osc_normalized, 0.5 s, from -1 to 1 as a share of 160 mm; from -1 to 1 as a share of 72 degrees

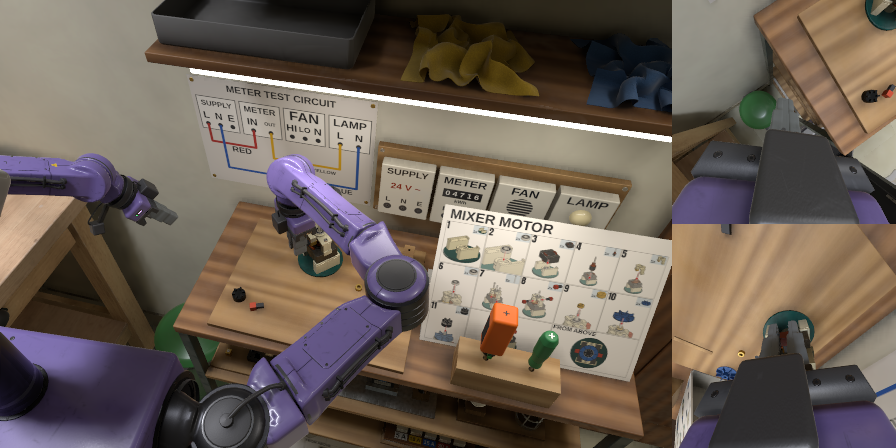R 548 -212 98, 0 0 -100, 77 64 0, 13. L 560 84 127, 36 -40 -84, -75 -66 0, 0. Base. Camera -128 -403 947, 66 10 -74, 16 -99 0

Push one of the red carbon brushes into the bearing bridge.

[0.044, -0.045, -0.002, 0.000, 0.000, 0.000, 0.99, 0.000, 0.000, 0.000, 0.000, 0.000, 0.000, 1.00, 0.000, 0.000, 0.000]
